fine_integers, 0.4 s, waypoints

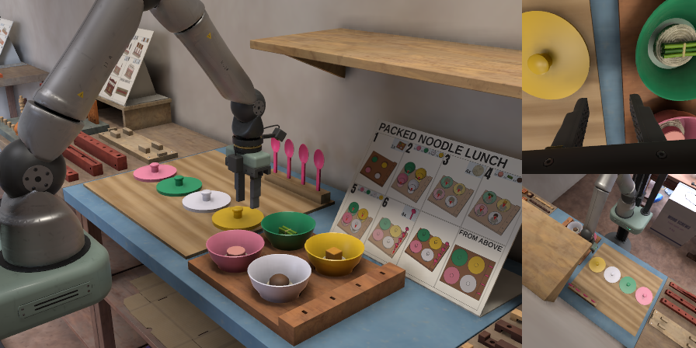R 502 -15 107, -4 0 -100, 1 -100 0, 44. Base. Camera -238 -1023 650, 57 74 -36, 79 -62 -2
50163,-1544,10663,31399,158,-639,4367,0,0,0

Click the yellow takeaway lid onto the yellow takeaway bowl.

53714,7554,7354,31443,145,-11,4367,0,-5,-1
